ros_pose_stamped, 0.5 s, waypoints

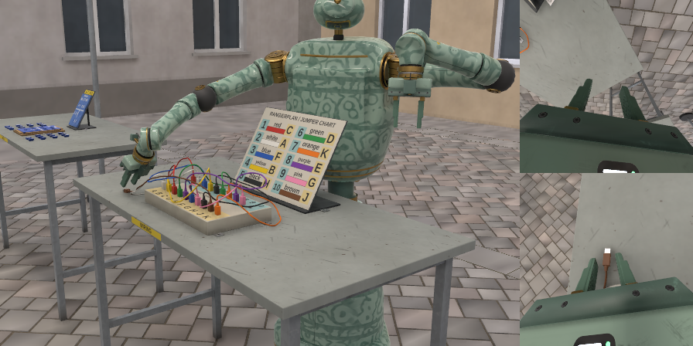R 563 -522 892, -5 -62 -79, -100 10 -1, 33. L 372 378 1146, 16 5 -99, -35 94 -1, 50. Base. Camera 1866 925 1395, -80 -55 -24, -57 82 -1
right_pose: {position: {x: 0.5630, y: -0.5225, z: 0.8925}, orientation: {x: 0.635, y: -0.700, z: 0.223, w: 0.239}}
right_gripper: {position: 0.0329}
left_pose: {position: {x: 0.3723, y: 0.3782, z: 1.1456}, orientation: {x: -0.177, y: 0.981, z: 0.012, w: 0.082}}
left_gripper: {position: 0.0502}
base: {forward: 0.0000, left: 0.0000, turn_left: 0.000}

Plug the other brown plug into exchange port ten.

right_pose: {position: {x: 0.5664, y: -0.5235, z: 0.8682}, orientation: {x: 0.639, y: -0.695, z: 0.229, w: 0.237}}
left_pose: {position: {x: 0.3726, y: 0.3784, z: 1.1452}, orientation: {x: -0.177, y: 0.981, z: 0.012, w: 0.082}}
base: {forward: 0.0001, left: 0.0000, turn_left: 0.000}
